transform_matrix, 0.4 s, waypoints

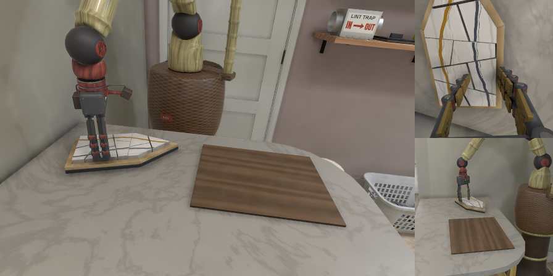R 607 36 58, -5 -4 -100, 77 63 -7, 60. Base. Camera 1044 516 432, -82 -30 -48, -39 92 9
matrix: -0.635 0.771 -0.053 0.607 0.773 0.633 -0.044 0.036 -0.001 -0.068 -0.998 0.058; gripper: 0.060
base: 0.000 0.000 0.000

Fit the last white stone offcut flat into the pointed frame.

matrix: -0.629 0.777 0.033 0.604 0.778 0.628 0.025 0.035 -0.001 0.041 -0.999 0.088; gripper: 0.100
